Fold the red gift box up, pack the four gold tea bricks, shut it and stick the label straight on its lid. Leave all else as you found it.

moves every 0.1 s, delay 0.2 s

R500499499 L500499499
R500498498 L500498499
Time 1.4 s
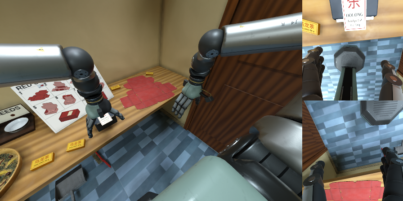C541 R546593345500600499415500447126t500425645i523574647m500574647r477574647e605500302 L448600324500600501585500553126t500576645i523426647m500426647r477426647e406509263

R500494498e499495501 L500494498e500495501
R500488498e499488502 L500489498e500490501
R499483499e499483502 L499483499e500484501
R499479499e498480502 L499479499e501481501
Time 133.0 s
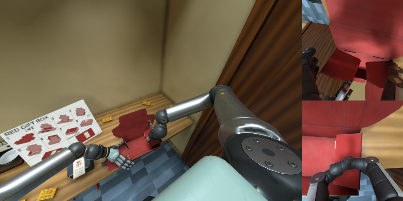C541 R503671348485591539583490555026t500480639i523478597m500524647r477525645e579573342 L459683322563574525451513586126t500588638i523415640m500415640r477415640e384594243

hold
Rt500500504m500503499r500503501 Li500502501m500501501r500502501
Rm500505498r500505501 Lt500496502m500501500r500501500
Rt500500503m500506498r500506501 Lt500490505i500505502m500504502r500504502
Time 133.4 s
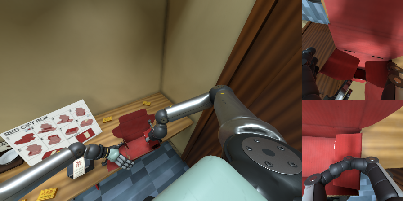C541 R503671348485591539583490555029t500478638i523478597m500525647r477525645e579573342 L459683322563574525451513586126t500587638i523415640m500416640r477415640e384594243

Lt500483508i500508504m500507504r500508504
Rt500500501m500499500r500499500 Lt500475509i500512505m500511505r500512505
Rm500497501r500492499 Lt500480508i500508504m500508504r500509504
Rm500493502r500486498 Lt500485505i500503501m500504501r500506502
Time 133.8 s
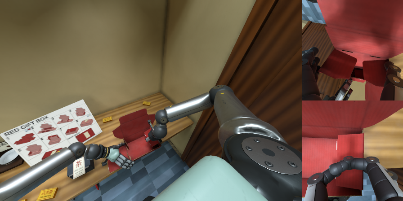C541 R503671348485591539583490555035t500478641i523478597m500531645r477533646e579573342 L459683323563574525451512586126t500580642i523423644m500422644r477420642e384594243

Rm500492503r500484497 Lt500493503i500497499m500498499r500501501
R498500500500501501500m500492503r500483496 Lt500498501i500495498m500495498r500499500
R500503502498508506500m500491501r500482495 Lt500501500i500494497m500493497r500497499
R502507503495513510500m500492499r500483495 Lt500502499i500494497m500494497r500497498
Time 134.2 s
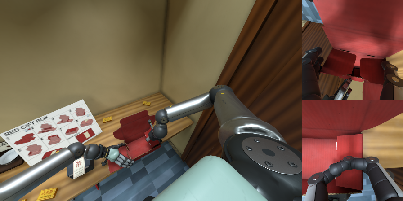C541 R503671348486591539583489555032t500478642i523478597m500527648r477529646e579573342 L459683323562574526450512586126t500577643i523425645m500425645r477422643e384594243

R501510501494510511500m500495497 Lt500501500i500499500m500499500r500500501
R499513499494504510500 Lt500503498i500498500m500498500r500499500
R498514498t500501500m500504498r500504502 Lt500503498i500499500m500499500
R499499500501500498500t500501500m500506498r500506503 L499500500500500500500
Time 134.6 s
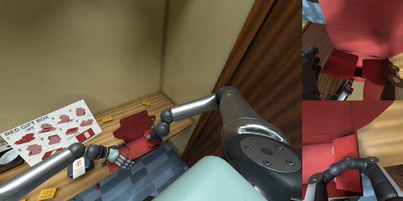C541 R504672350479591536590503544028t500477642i523478597m500523648r477524644e585573340 L459683322562574525451512586126t500582641i523420643m500420643r477419642e384594244

Rm500507498r500506503
Rm500503499r500503501
Rt500500501m500499501r500498500 Lt500500501
R502499498m500497501r500496498 Lt500499501
